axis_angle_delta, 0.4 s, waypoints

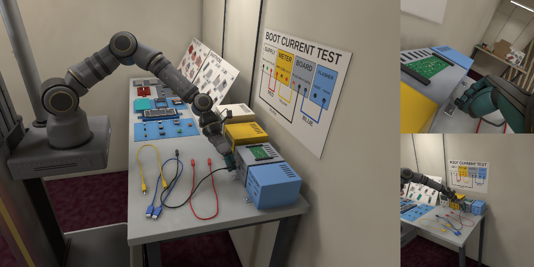R 572 -234 53, 34 -8 -94, -6 -100 7, 4, tips 14 33 103, 18 48 105, 3 52 106. Base. Camera 307 -847 541, 22 84 -49, 97 -24 2

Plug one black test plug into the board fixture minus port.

position: 0.5 0.0 -0.1; rotation: -0.02 0.03 -1.00 2.5; gripper: 0.0; thumb: 0.4 3.2 -1.9; index: -0.2 -2.2 -1.1; middle: 0.1 -1.4 -0.7
